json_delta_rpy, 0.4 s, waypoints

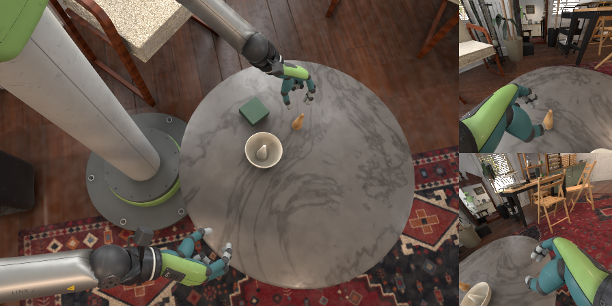R 391 -244 234, 39 65 -65, 86 -52 0, 38, tips 15 20 124, 24 73 125, 6 73 125, -10 40 66, -21 39 60. L 534 191 97, 30 -48 -83, -85 -53 0, 38, tips 15 -21 124, 24 -74 125, 6 -73 125, -10 -40 66, -22 -40 59. Camera 420 -251 930, -6 28 -96, 98 21 0

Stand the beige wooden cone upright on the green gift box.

{"right": {"position": {"x": 0.1, "y": 0.0, "z": 0.1}, "thumb": {"thumb_x": 0.0, "thumb_y": -0.1, "thumb_z": 0.0}, "middle": {"middle_x": 0.0, "middle_y": 0.2, "middle_z": 0.0}, "little": {"little_x": 0.3, "little_y": 0.0, "little_z": 0.1}}, "left": {"position": {"x": 1.1, "y": -0.4, "z": -2.8}, "rotation": {"roll": 0.1, "pitch": -0.1, "yaw": 0.2}, "thumb": {"thumb_x": 0.0, "thumb_y": -1.0, "thumb_z": 0.0}, "index": {"index_x": 0.0, "index_y": 1.0, "index_z": 0.0}, "ring": {"ring_x": 0.0, "ring_y": 0.1, "ring_z": 0.0}, "little": {"little_x": -0.1, "little_y": -0.1, "little_z": 0.4}}}
